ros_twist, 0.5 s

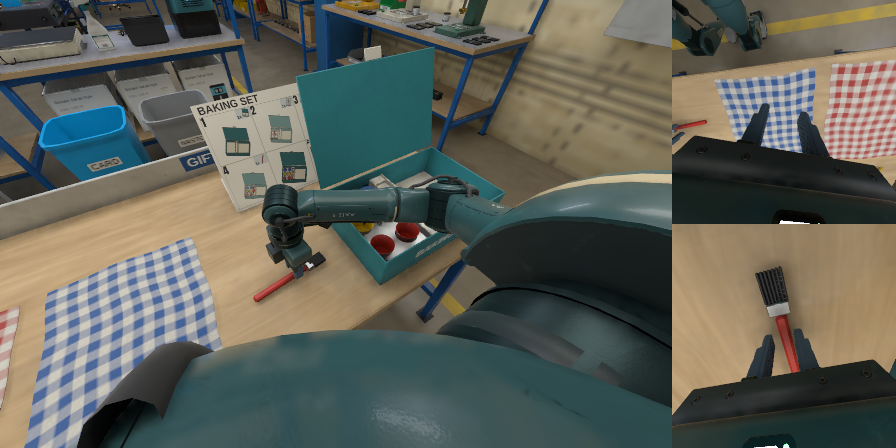R 418 -121 28, 1 1 -100, -99 -11 -1, 28. L 276 306 242, 0 -1 -100, 33 94 -1, 41. Base. Head -31 49. Camera 96 -41 549, 56 -34 -75, -52 -85 0

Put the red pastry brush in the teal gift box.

right_twist: {linear: {x: -0.001, y: 0.000, z: -0.017}, angular: {x: -0.02, y: 0.00, z: 0.01}}
right_gripper: {position: 0.028}
left_twist: {linear: {x: 0.000, y: 0.000, z: 0.000}, angular: {x: 0.00, y: 0.00, z: 0.00}}
left_gripper: {position: 0.041}
cmd_vel: {linear: {x: 0.000, y: 0.000}, angular: {z: 0.000}}
head: {pan: 0.00, tilt: 0.00}
